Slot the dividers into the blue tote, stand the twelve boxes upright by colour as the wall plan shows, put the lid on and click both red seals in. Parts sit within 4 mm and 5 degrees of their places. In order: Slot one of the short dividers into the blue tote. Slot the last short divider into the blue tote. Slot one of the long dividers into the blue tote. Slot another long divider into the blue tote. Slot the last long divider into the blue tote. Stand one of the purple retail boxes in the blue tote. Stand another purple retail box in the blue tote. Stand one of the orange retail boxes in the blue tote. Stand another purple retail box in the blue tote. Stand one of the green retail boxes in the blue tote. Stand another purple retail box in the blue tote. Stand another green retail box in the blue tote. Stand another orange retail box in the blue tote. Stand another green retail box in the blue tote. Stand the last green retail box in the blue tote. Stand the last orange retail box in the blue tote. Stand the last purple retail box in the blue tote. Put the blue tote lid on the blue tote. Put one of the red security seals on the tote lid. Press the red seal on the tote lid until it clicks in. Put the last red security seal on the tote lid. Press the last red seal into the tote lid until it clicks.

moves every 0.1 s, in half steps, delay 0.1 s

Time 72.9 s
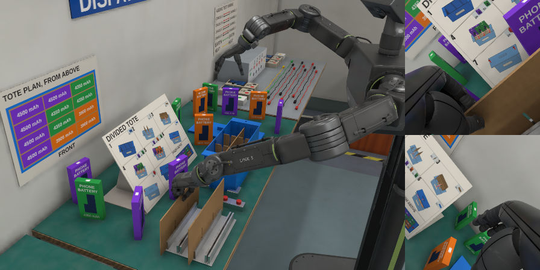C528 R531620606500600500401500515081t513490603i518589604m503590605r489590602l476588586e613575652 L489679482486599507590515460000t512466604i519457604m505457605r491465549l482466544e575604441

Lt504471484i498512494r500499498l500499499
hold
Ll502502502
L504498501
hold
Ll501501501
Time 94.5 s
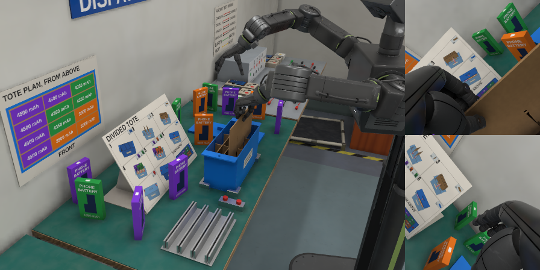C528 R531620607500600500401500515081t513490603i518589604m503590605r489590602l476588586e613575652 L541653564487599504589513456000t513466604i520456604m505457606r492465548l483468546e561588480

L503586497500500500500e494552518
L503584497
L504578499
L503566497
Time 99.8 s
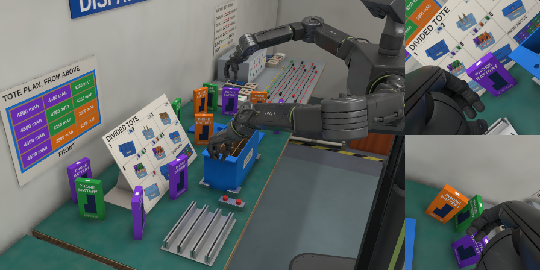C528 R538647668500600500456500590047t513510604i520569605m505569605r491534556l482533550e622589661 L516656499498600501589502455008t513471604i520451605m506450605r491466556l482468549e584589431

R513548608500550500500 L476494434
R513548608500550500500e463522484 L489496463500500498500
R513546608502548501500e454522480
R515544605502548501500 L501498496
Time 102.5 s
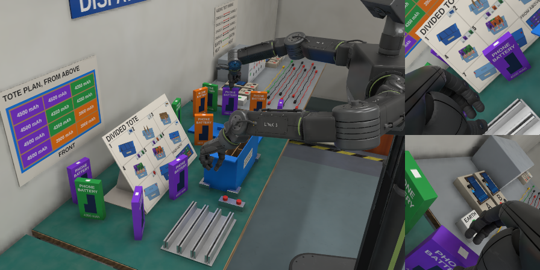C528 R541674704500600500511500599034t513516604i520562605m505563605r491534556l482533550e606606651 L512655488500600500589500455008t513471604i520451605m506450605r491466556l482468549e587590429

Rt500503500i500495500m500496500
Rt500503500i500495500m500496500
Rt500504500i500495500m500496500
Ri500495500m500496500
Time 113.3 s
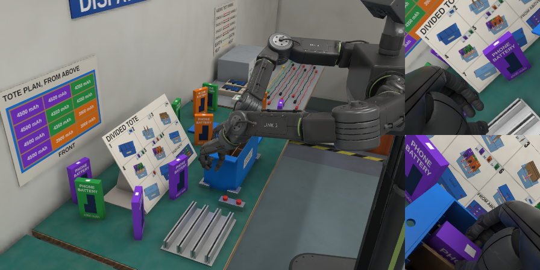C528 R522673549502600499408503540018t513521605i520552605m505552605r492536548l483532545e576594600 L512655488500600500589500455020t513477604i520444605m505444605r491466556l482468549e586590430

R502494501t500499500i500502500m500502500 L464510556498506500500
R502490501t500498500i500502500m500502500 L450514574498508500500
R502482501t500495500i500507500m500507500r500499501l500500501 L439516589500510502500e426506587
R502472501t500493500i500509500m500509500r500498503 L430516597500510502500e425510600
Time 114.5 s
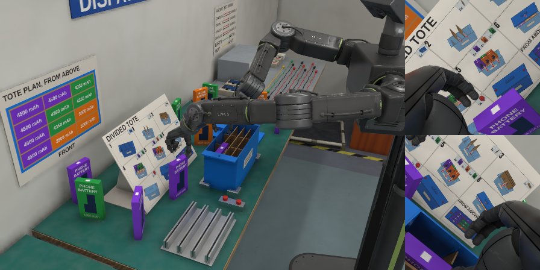C528 R523657561502600499408502539036t512515605i520563605m505563605r492534554l482533549e582582616 L484663525501600500582499443047t513491604i520431605m505431605r491466556l482468549e562600471

R526494646e558486614
R524494646502500500500e563492608
R524494644502500501500e567498601
R523494639
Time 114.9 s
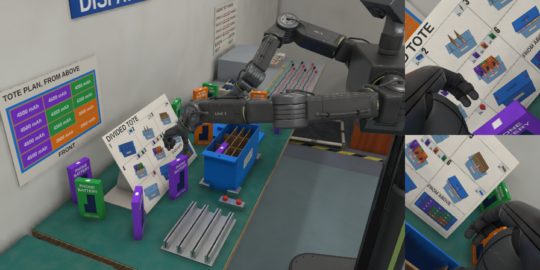C528 R527656585501600499408501539036t512515605i520563605m505563605r492534555l483533550e592580634 L483663527500600500582500442047t513491604i520431605m505431605r491466556l482468549e561600472

R520496621e567518585 L504500499
R517498597e555524565
R512498561e537522543
Re517512519
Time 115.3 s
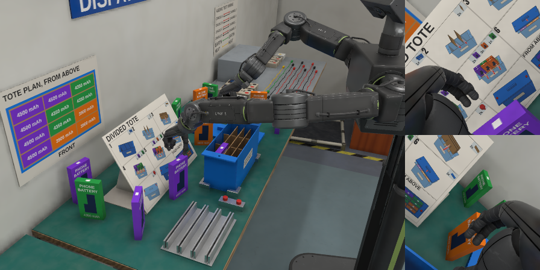C528 R530655604500600499408500539036t512515605i520563605m505563605r492534556l483533550e602583647 L483663527500600500582500442047t513491604i520431605m505431605r491466556l482468549e561600472

hold
R502498500
hold
hold
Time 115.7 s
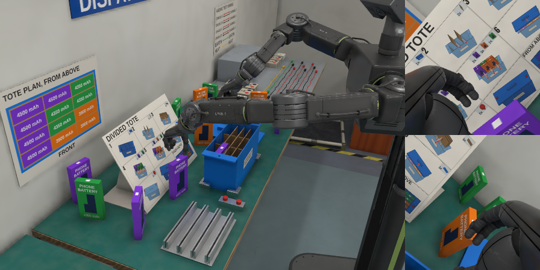C528 R530655606500600500408500539036t512515605i520563605m505563605r492534556l483533550e603583647 L483663527500600500582500442047t513491604i520431605m505431605r491466556l482468549e561600472

hold
R502498500
R501498498 L504498501
L506498501
R501498498
hold
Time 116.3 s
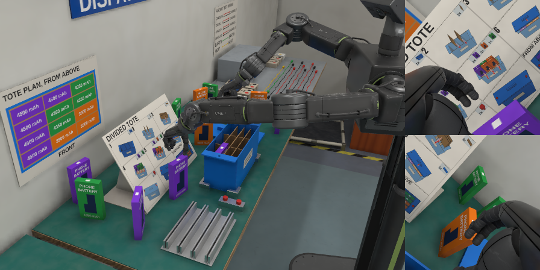C528 R530655606500600500408500539036t512515605i520563605m505563605r492534556l483533550e603583647 L483663527500600500582500442047t513491604i520431605m505431605r491466556l482468549e561600472

hold
L504526499t500496500i500503500m500502500
L504554499500502500500t500494500i500505500m500505500
L504572499i500505500
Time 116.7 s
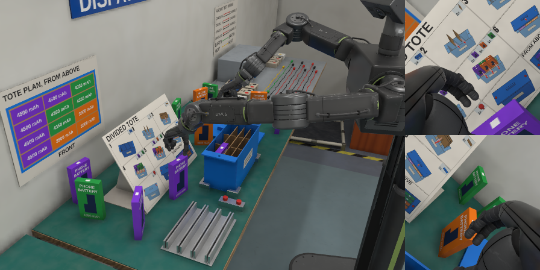C528 R530655606500600500408500539036t512515605i520563605m505563605r492534556l483533550e603583647 L483666527500600500582500442042t513488604i520433605m505433605r491466556l482468549e561602472

L502566500t500496500i500504500m500505500
L504544499t500496500i500504500m500504500
Lm500504500
Lt500497500i500504500m500504500
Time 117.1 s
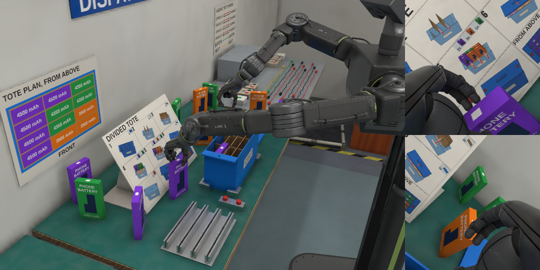C528 R530655606500600500408500539036t512515605i520563605m505563605r492534556l483533550e603583647 L483675527500600500581500442031t513483604i520439605m505439605r491466556l482468549e561608474

L504500499t500497500m500504500
Lt499496500i500503500m500504500
Li500503500m500504500
Lt500496500i500503500m500504500
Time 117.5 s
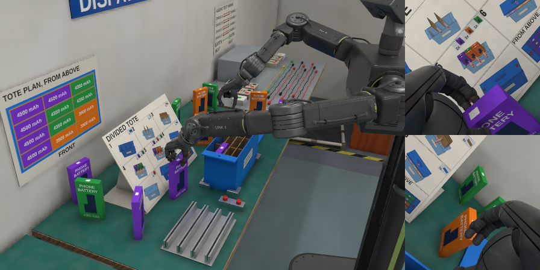C528 R530655606500600500408500539036t512515605i520563605m505563605r492534556l483533550e603583647 L483675527500600500581500442023t512479604i520442605m505444605r491466556l482468549e561608474

Lt500496500i500503500m500504500
Lt500496500i500503500m500505500
Lt500501500i500503501m500499500
Li500503501
Li500504500
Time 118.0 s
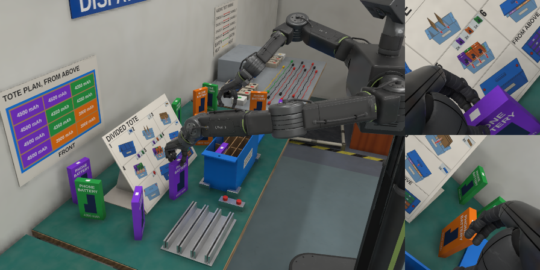C528 R530655606500600500408500539036t512515605i520563605m505563605r492534556l483533550e603583647 L483675527500600500581500442020t512479605i520446605m505445606r491466556l482468549e561608474

Lt501491498i499502499m500505499r500500499
Lt501483496i499504498m500509498r500500497l500499499
Lt502478493i498507497m500511496l501500498
Li499509497l501500498
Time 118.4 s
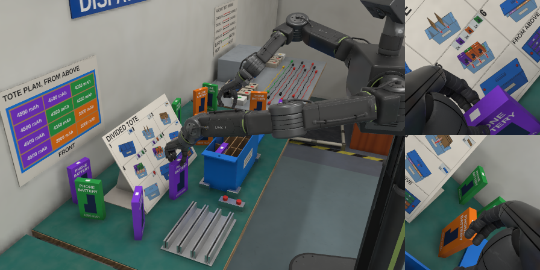C528 R530655606500600500408500539036t512515605i520563605m505563605r492534556l483533550e603583647 L483675527500600500581500442017t513476604i520446605m505446605r491466554l482467549e561608474

Lt502481494i499510497r500500498l501500498
Lr500500498l500500498
L504498499r500500498l500500498
hold
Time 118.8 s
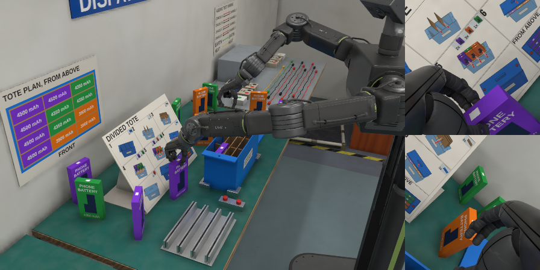C528 R530655606500600500408500539036t512515605i520563605m505563605r492534556l483533550e603583647 L483675527500600500581500442016t513476604i521447605m506447605r492466551l482467546e561608474

Li498509497r500500498l500500498
hold
hold
Lm499510496r500500498l501501501
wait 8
L504484499
L504468499e498476500
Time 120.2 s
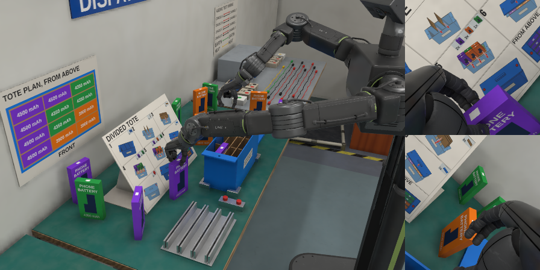C528 R530655606500600500408500539036t512515605i520563605m505563605r492534556l483533550e603583647 L483675527500600500581500442017t513476604i520447605m506447605r492466548l483468545e561608474

L504442499e497464495
L504424499e496456493
L504406499
L504394499
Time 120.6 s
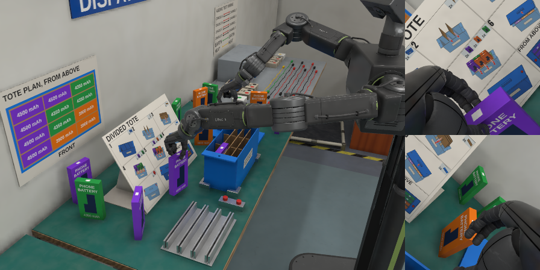C528 R530655606500600500408500539036t512515605i520563605m505563605r492534556l483533550e603583647 L483665527500600500581500442016t513476604i520447605m506447605r492466548l483468545e561601472

L504380499
L506368501
L517366504500498498500e508432492
L537370510500496500500e514424482
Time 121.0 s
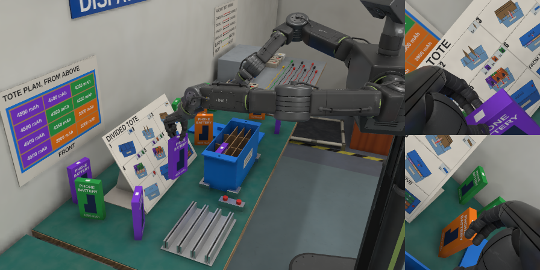C528 R530655606500600500408500539036t512515605i520563605m505563605r492534556l483533550e603583647 L483645527500600500581500442016t513476604i520447605m506447605r492466548l483468545e562591469

L570398518500492500500e523420468
L603428525500488500500e529424458
L626460530500486498500e533430457
L637480533500484498500
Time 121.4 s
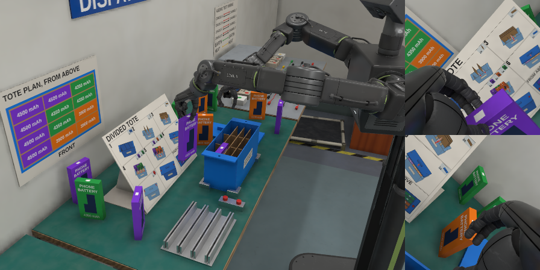C528 R530655606500600500408500539036t512515605i520563605m505563605r492534556l483533550e603583647 L497631531499600500585501447016t513476604i520447605m506447605r492466548l483468545e567577462

L640494535500484498500
L640502537501484498500
L636508536501486498500e518464496
L631512533501486498500
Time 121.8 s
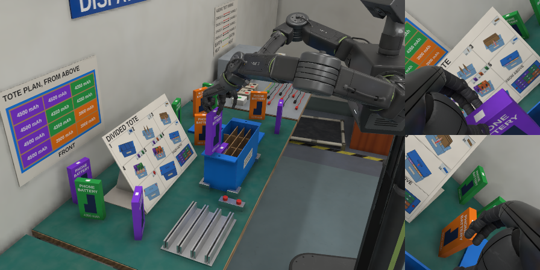C528 R530655606500600500408500539036t512515605i520563605m505563605r492534556l483533550e603583647 L519630537499600500589501455016t513476604i520447605m506447605r492466548l483468545e571570458

L612516529500488498500
L589514522500490498500
L557510513
hold
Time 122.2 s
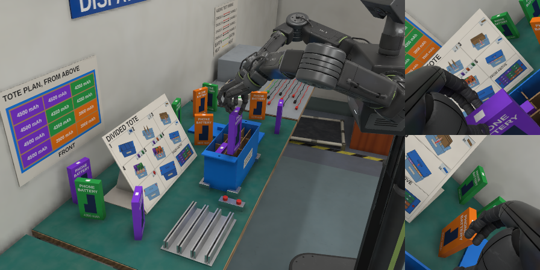C528 R530655606500600500408500539036t512515605i520563605m505563605r492534556l483533550e603583647 L534632541499600500592500460016t513476604i520447605m506447605r492466548l483468545e572567460

L511502502
hold
hold
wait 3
L502500500
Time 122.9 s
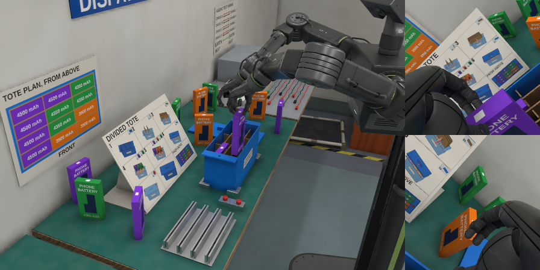C528 R530655606500600500408500539036t512515605i520563605m505563605r492534556l483533550e603583647 L535633541500600500592500460016t513476604i520447605m506447605r492466548l483468545e572567460

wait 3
L502510501502500501500
L503520503504500501500
L503528503506500501500
L502528501
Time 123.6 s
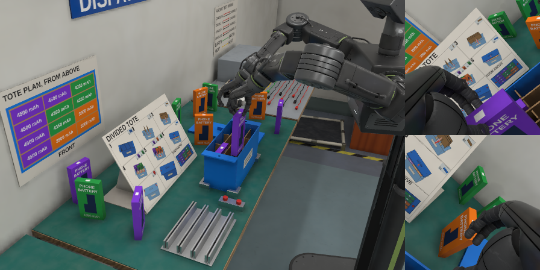C528 R530655606500600500408500539036t512515605i520563605m505563605r492534556l483533550e603583647 L535635542500600501592501460016t513476604i520447605m506447605r492466548l483468545e571568460

L502528500
L504526499e493512504
L504518499e495506505
hold
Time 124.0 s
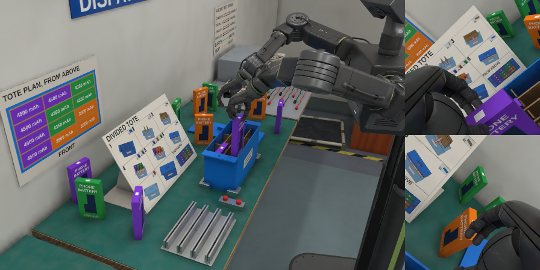C528 R530655606500600500408500539036t512515605i520563605m505563605r492534556l483533550e603583647 L535640542500600503592501460016t513476604i520447605m506447605r492466548l483468545e570571461

L502502500
hold
hold
hold
L502520500
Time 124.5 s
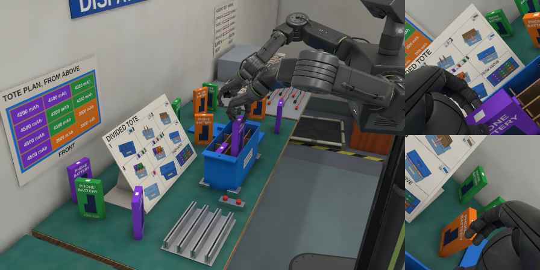C528 R530655606500600500408500539036t512515605i520563605m505563605r492534556l483533550e603583647 L535641542500600503592501460016t513476604i520447605m506447605r492466548l483468545e570571461

L502544500
L501574498
L500594498500500502500e476556512
L501602498e476562518
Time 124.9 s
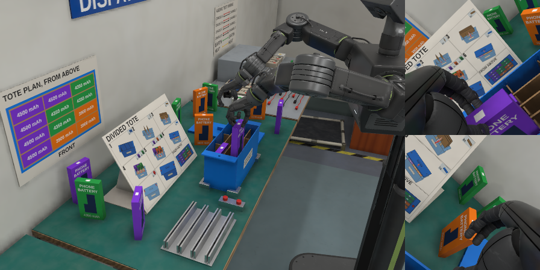C528 R530655606500600500408500539036t512515605i520563605m505563605r492534556l483533550e603583647 L535648542500600503592501460016t513476604i520447605m506447605r492466548l483468545e567577462

L501600498e478560520
L501586498
L501566498
L503540497
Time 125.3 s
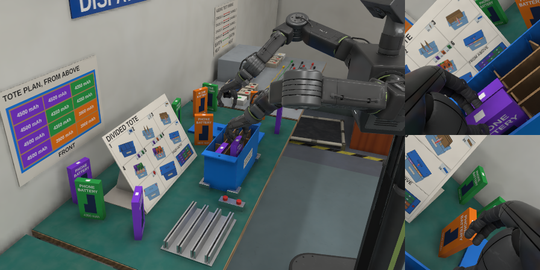C528 R530655606500600500408500539036t512515605i520563605m505563605r492534556l483533550e603583647 L535664542499600503592502460016t513476604i520447605m506447605r492466548l483468545e564586465

hold
hold
L502500500
hold
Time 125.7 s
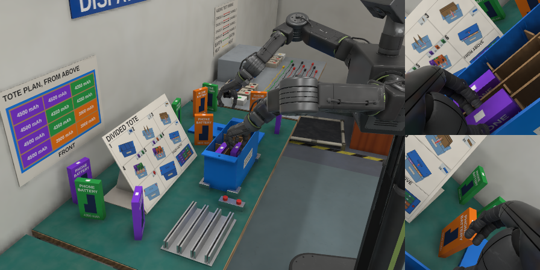C528 R530655606500600500408500539036t512515605i520563605m505563605r492534556l483533550e603583647 L535668542499600503592502460016t513476604i520447605m506447605r492466548l483468545e564588465

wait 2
Lt501486496i499507498m499507497
L502500500t500495499i500502499m500503499
L502498500t500501500i500499500m500499500
Lt500501500i500499500
L502494500t500502500i500498500m500498500
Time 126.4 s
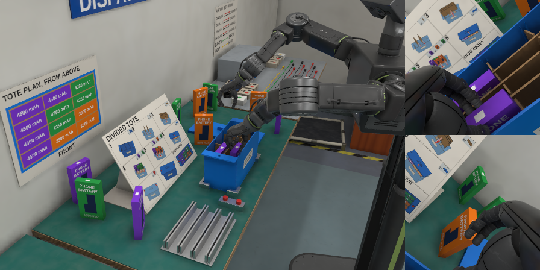C528 R530655606500600500408500539036t512515605i520563605m505563605r492534556l483533550e603583647 L535668542499600503592502460019t512477605i520445605m506445606r492466548l483468545e564588465

L504490499t500502500i500498500m500498500
L503482497t500506500i500494500m500494500r500500501l500500501
L503474497t500507500i500493500m500492500l500500502
L501462498t500505500i500494500r500499504
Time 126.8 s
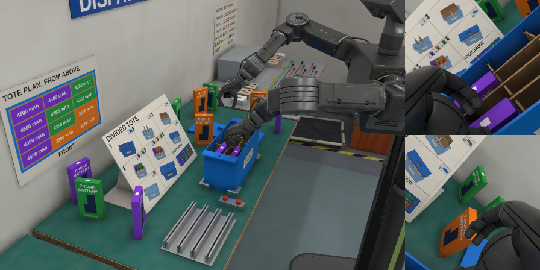C528 R530655606500600500408500539036t512515605i520563605m505563605r492534556l483533550e603583647 L535667542499600503592502460027t512481605i520441605m506441606r492466549l482468545e564587464

L502456500r500500503l500500502
L502464500r500501503l500499503
Lr500501502
L502490500r500500502l500499502
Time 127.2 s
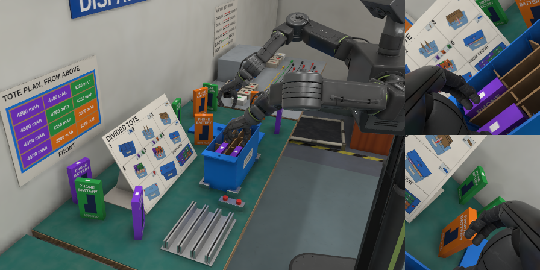C528 R530655606500600500408500539036t512515605i520563605m505563605r492534556l483533550e603583647 L535661542499600503592502460036t512485605i520437605m506436606r492467553l482468549e565583463

hold
Lr500500501
Lr500500501
B501502498
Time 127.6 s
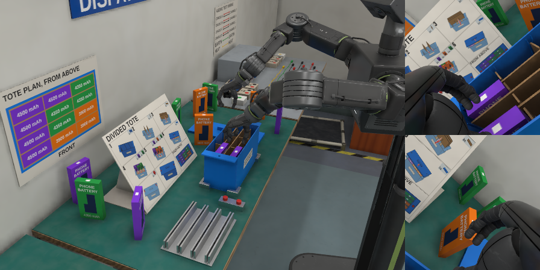C528 R530655606500600500408500539036t512515605i520563605m505563605r492534556l483533550e603583647 L535660542499600503592502460036t512485605i520437605m506436606r492467554l482467550e565583463

B503508490
L501500498 B506517478
B510526466
B514534455
